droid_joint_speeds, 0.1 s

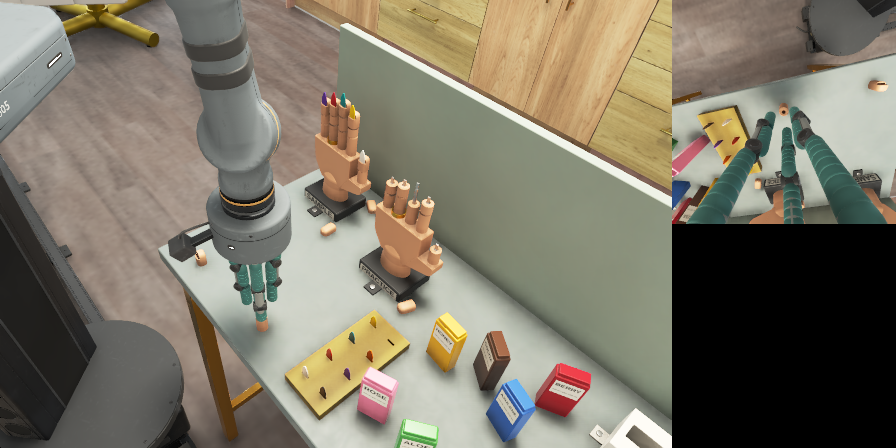R joints 45 -48 55 118 -2 8 -76, 490 -99 70, 0 0 -100, -97 23 0, 27. Torso joints 878. Base. Camera 625 -529 682, -5 70 -71, 99 11 4

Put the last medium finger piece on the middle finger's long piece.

[-0.01, 0.01, 0.22, -0.11, 0.03, -0.12, 0.03, 0.79, -0.001, 0.000, 0.000, 0.00]
